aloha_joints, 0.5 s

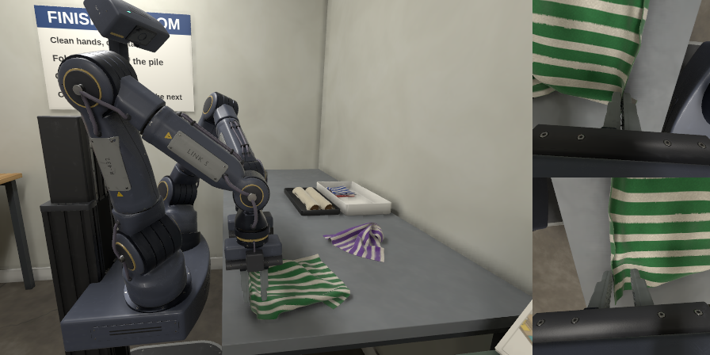R joints 43 -8 30 131 -20 50 -91, 287 -299 33, 4 -1 -100, 100 -1 4, 25. L joints -48 45 15 97 -27 60 -12, 296 -144 27, 5 1 -100, -100 0 -5, 2. Torso joints 369. Base. Camera 228 -818 401, 15 96 -22, 99 -15 1
[-0.836, 0.781, 0.268, 1.685, -0.469, 1.048, -0.211, 0.02, 0.753, -0.132, 0.516, 2.279, -0.354, 0.877, -1.593, 0.23, 0.369, 0.000, 0.000, 0.000]

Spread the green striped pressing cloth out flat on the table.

[-0.835, 0.791, 0.264, 1.691, -0.474, 1.032, -0.207, 0.03, 0.740, -0.051, 0.570, 2.089, -0.374, 1.063, -1.340, 0.23, 0.369, 0.000, 0.000, 0.000]
